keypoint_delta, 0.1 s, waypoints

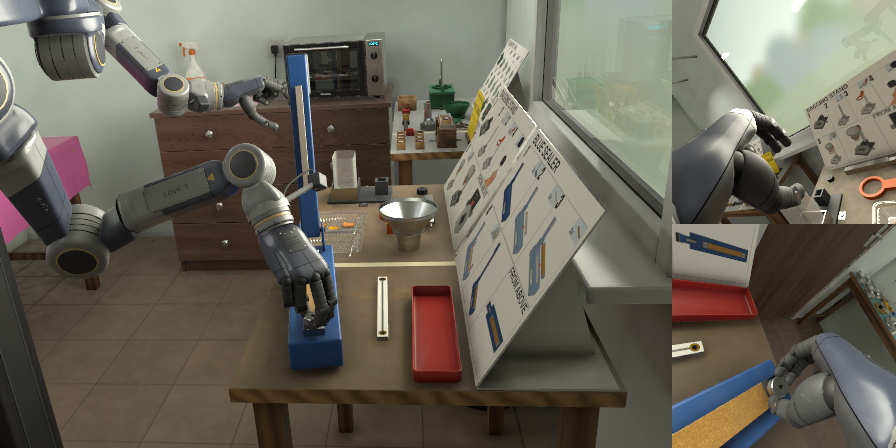R -69 470 816, -1 100 0, 59 0 -81, 20, tips 16 31 124, 23 67 125, 6 64 125, -9 40 63, -21 39 56. L -140 281 1382, 67 71 22, -67 71 -22, 48, tips 15 -15 124, 24 -78 125, 6 -79 125, -10 -40 66, -21 -39 59. Base. Camera 554, -3 37 93, 100 7 0

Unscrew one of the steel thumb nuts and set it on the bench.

R501500500499500473500500524t499510497i500498500m500495498r499500497l500500498 L501500499499500500499500501t500500500i500500500m500500500r500500500l500500500 B500500500
